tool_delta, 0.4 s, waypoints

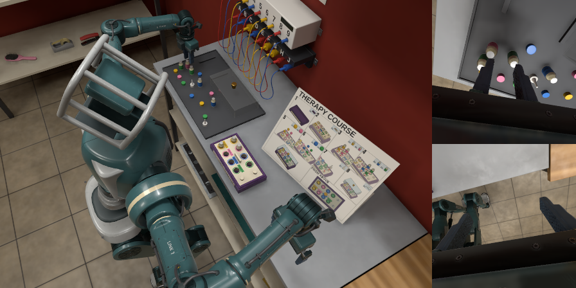R 193 889 286, 0 100 0, 45 0 -89, 110. L -129 1049 1200, 0 100 0, 62 0 -78, 33. Base. Camera 1937, 0 83 56, 100 0 0

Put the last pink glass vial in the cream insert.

R500500500 L506475509501501498500 B500500500
